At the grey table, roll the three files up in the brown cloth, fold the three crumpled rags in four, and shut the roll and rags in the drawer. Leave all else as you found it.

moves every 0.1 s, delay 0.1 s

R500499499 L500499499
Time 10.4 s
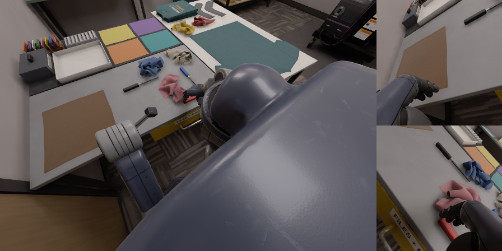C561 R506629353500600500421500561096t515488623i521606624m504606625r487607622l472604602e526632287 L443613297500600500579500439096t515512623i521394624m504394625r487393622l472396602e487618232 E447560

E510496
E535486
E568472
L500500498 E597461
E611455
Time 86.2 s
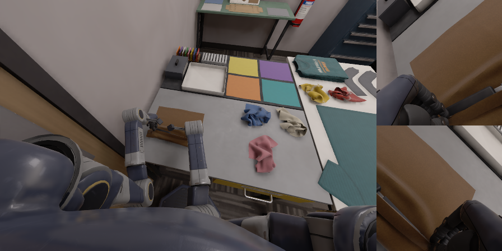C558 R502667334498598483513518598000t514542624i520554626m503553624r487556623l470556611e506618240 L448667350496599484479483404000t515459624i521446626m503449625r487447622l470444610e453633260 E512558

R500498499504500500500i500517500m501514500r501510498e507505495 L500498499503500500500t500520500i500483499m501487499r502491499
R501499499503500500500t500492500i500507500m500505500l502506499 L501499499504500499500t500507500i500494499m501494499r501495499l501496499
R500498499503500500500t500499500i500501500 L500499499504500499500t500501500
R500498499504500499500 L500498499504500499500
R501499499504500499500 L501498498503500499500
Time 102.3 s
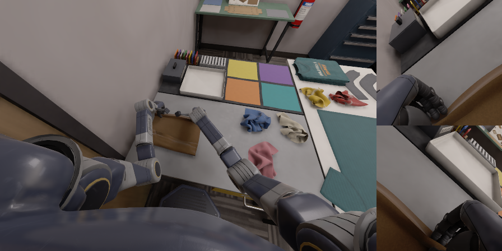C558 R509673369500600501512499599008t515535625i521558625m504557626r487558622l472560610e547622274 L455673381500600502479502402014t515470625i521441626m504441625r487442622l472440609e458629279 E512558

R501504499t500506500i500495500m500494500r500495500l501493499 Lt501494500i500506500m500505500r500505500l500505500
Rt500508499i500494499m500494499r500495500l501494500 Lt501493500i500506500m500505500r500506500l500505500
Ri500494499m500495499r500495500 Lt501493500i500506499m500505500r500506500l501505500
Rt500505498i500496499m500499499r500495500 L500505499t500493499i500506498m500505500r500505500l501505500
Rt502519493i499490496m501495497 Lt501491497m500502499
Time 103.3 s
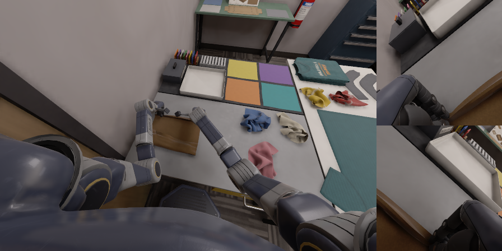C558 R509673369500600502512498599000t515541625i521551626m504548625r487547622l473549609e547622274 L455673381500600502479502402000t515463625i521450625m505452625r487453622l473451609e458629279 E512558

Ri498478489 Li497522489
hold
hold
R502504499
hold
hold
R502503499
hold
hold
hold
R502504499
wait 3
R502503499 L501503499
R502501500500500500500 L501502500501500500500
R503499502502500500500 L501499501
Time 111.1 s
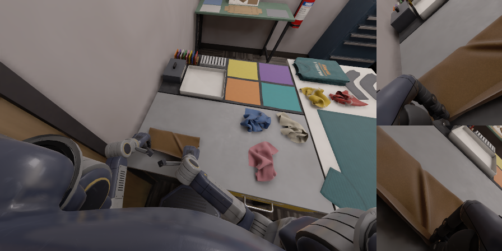C558 R497667303499600497513503599000t515542625i521552626m504549625r487547622l473549609e555633232 L443668321499600497479497402000t515463625i521450626m507451625r487453622l473451609e440623221 E512558

R500509498 L500508498
R500506498 L500505498
R501504498 L500503499
L500501499
L500500499
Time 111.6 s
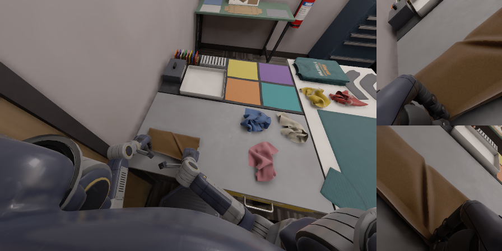C558 R496672302499600497513503599000t515542625i521552626m504549625r487547622l473549609e556633230 L443672320499600497479497402000t515463625i521450626m507451625r487453622l473451609e440623220 E512558

hold
hold
hold
hold
R500499500499500500500t505536481i498480490m501491495r500501500l499501500 L500499500499500500500t504463481i497520490m498509495r500498500l499499500
R500499501t503518492i499492496m500501498r500508500l499505500 L500498500498500500500t502480491i499503498m497500498r500492500l498492501
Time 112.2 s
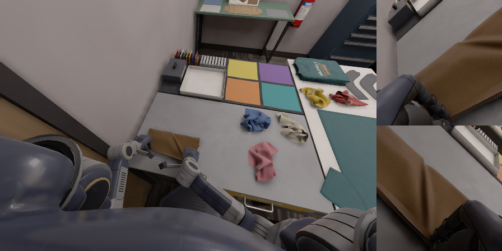C558 R497672302499600497513503599000t515542625i521552626m504549625r487547622l473549609e556633230 L443672320499600497479497402000t515463625i521450626m507451625r487453622l473451609e440623220 E512558

R501499501498500500500t501495498i500508500m500512500r500514500l499513501 L500498500498500500500t500501498i499491500m497488500r500486500l499485500
R501499501t500486499i500511499m501515500r500517501l500514500 L501499500498500500500t500509499i499488500m497488500r500483501l500487500
R501499501498500500500t500484500i500511499m501514501r500511500 L501499500498500501500t500513501i500486500m498486501r500489500
R500499501t500489501i500507500m501506501l501506499 L501498500t500509501i500492499m499493500l501495500
R500498501499500500500t500497500i500502500m500501500 L501498500499500500500i500498499m500497500
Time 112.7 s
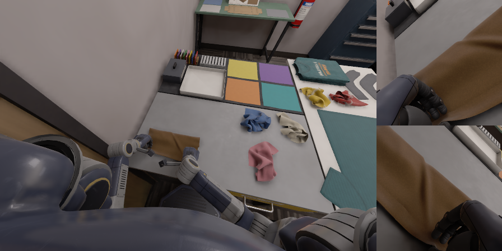C558 R497671303499600493513507599017t515531624i521563625m504564625r487565622l472564610e555633232 L443671320499600493479493403016t515469624i521437626m504438625r487435622l472436610e440624222 E512558

R500498501498500500500i500499500l500502500 L501499500498500500500i500501500
R501498501498500501500t500501500l500501500 L501499500498500500500
R501499501 L500498500498500501500t500499500
R501499500499500500500
L501499499500500500500
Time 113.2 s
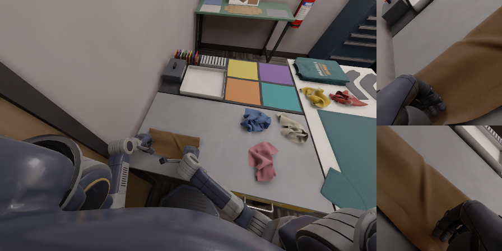C558 R497671304499600490513510599021t515529624i521565625m504565625r487566622l472567609e554633234 L443671321498599490479489403022t515472624i521435625m504435625r487434622l472433610e441625225 E512558

R500500499
hold
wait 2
R500500499 L500500498
R500501499 L500501497
R499502498499500500500 L500502497499500500500
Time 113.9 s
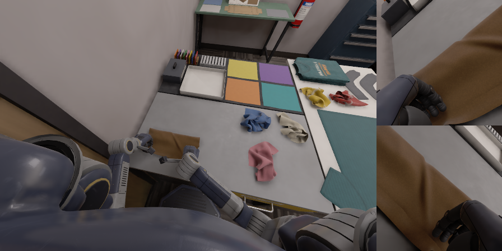C558 R497671304499599490513511599021t515529624i521565625m504565625r487566622l472567609e554633234 L443671320498599490479489403021t516471624i521435625m504435625r487434622l472433610e441625225 E512558

R499502497 L501502496
R499502497499500500500 L500502494499500500500
R499501495 L499501492
R499500492499500500500 L499500492499500501500
R499500491 L499500491
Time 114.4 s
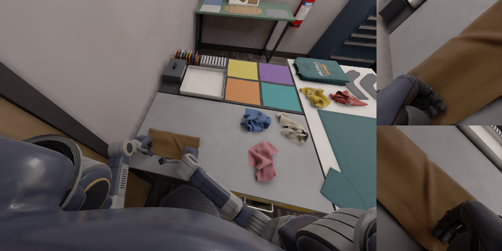C558 R496672302499599488513512598021t515529624i521565625m504565625r487566622l472567609e554633234 L443672318498599488479487403021t516471624i521435625m504435625r487434622l472433610e440624223 E512558

R498500490499500501500 L499500490499500500500
R498500490 L499499490499500500500
R498500490499500500500 L498499490
R498500491 L498500490499500500500
R499500491499500500500 L498500490
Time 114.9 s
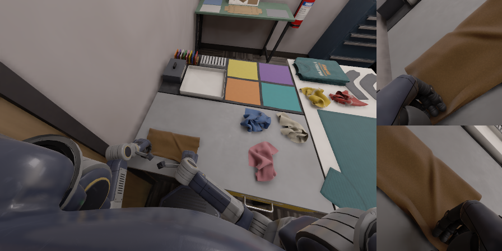C558 R495672297498599486513514598021t515529624i521565625m504565625r487566622l472567609e555633233 L442672313497599486479486403021t516471624i521435625m504435625r487434622l472433610e439622219 E512558

R499500490 L498500490499500500500
R498500490499500500500 L499500491499500501500
R498500491 L499500491
R499500491499499500500 L498500490499500500500
R499499491498500500500 L498499490
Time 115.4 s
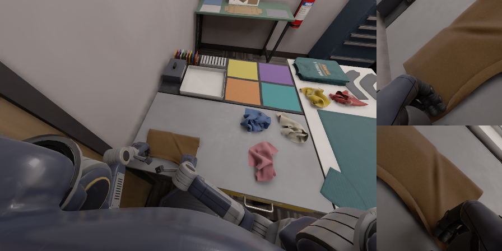C558 R494672292498599484512516598021t515529624i521565625m504565625r487566622l472567609e556633231 L441672308496599484479484404021t516471624i521435625m504435625r487434622l472433610e439619215 E512558

R499496492 L499497492499500500500
R499494495500500501500 L499494495
R500494497 L499494497
R500495498 L500495497
hold
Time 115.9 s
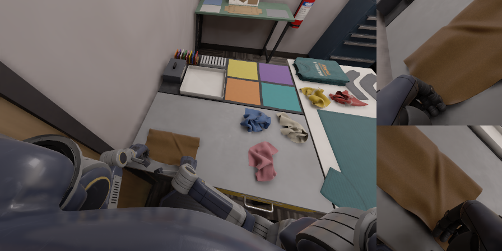C558 R493670289498599483512517598021t515529624i521565625m504565625r487566622l472567609e556633231 L440670305496598483479483404021t516471624i521435625m504435625r487434622l472433610e438617212 E512558

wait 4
R501500501
hold
hold
hold
R500498502t500491500i500509500m500509500r500509500l500509500 L501498502t499509500i500491500m500492500r500492500l500491500
